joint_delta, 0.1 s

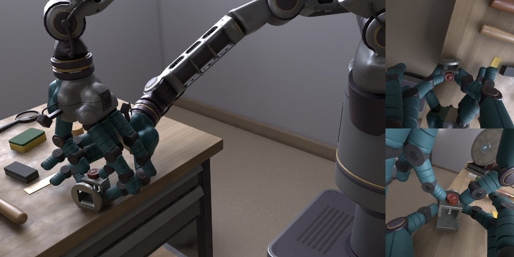R joints -46 100 11 42 70 38 -40, 445 828 839, -25 90 -34, 92 33 19, 56, tips 0 -45 223, 37 124 232, 0 39 224, -37 124 232. L joints 32 32 -33 82 7 53 137, 445 828 899, -1 1 -100, 95 30 -1, 30, tips 0 29 232, 37 -136 227, 0 -30 234, -37 -135 228. Torso joints 29. Camera -296 1253 1423, 61 -64 -47, -74 -67 -5

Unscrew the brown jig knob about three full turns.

R500500501500501499496485t500509498i500501500m500485495r500501500 L552487578496451502257500t500500500i500500500m500500500r500500500
